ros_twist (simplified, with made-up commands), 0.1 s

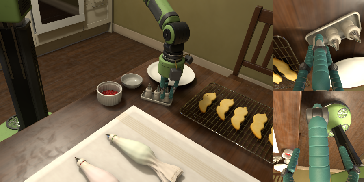R 477 2 295, 0 0 -100, 0 -100 0, 102. L 295 647 38, 0 0 -100, -44 -90 0, 22. Camera 975 457 551, -80 10 -59, 8 100 6

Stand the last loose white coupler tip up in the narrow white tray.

right_twist: {linear: {x: 0.000, y: 0.000, z: 0.000}, angular: {x: 0.00, y: 0.00, z: 0.00}}
right_gripper: {position: 0.102}
left_twist: {linear: {x: 0.008, y: -0.004, z: -0.005}, angular: {x: 0.00, y: 0.00, z: 0.00}}
left_gripper: {position: 0.019}
